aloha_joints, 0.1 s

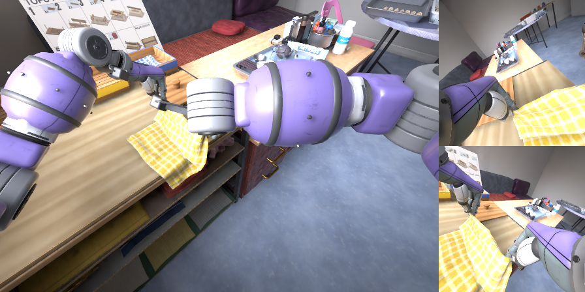R joints 116 21 -93 112 39 -89 115, 536 39 86, 13 23 -96, 95 -31 5, 0, tips 10 50 122, 22 46 124, 2 53 128, -13 47 121. L joints 88 31 -32 78 60 -74 -11, 664 174 87, 2 -8 -100, -82 57 -6, 0, tips 10 -49 122, 22 -48 125, 1 -54 127, -12 -46 122. Torso joints 298. Base. Head 0 50. Camera 196 0 435, 64 0 -77, 0 -100 0
[1.528, 0.546, -0.561, 1.364, 1.045, -1.295, -0.196, 0.00, 0.010, -0.049, 0.122, 0.022, -0.048, 0.125, 0.001, -0.054, 0.127, -0.012, -0.046, 0.122, 2.033, 0.364, -1.615, 1.953, 0.675, -1.557, 2.009, 0.00, 0.010, 0.050, 0.122, 0.022, 0.046, 0.124, 0.002, 0.053, 0.128, -0.013, 0.047, 0.121, 0.298, 0.000, 0.000, 0.000, 0.002, 0.872]

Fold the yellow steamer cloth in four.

[1.581, 0.487, -0.588, 1.265, 1.028, -1.295, -0.218, 0.00, 0.021, -0.085, 0.099, 0.018, -0.024, 0.112, 0.005, -0.037, 0.118, -0.012, -0.046, 0.122, 2.031, 0.407, -1.605, 1.925, 0.697, -1.501, 1.954, 0.00, 0.021, 0.084, 0.099, 0.018, 0.023, 0.111, 0.006, 0.036, 0.118, -0.013, 0.048, 0.121, 0.298, 0.000, 0.000, 0.000, 0.001, 0.872]
